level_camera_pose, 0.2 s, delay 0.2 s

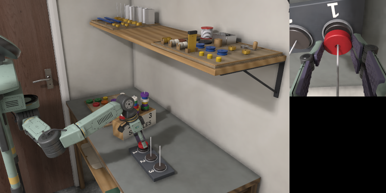R -25 751 1176, 31 95 11, -34 0 94, 48. Base. Camera 822, -1 39 92, 100 2 0
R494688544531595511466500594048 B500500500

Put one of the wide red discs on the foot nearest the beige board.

R494690544531595511466500594063
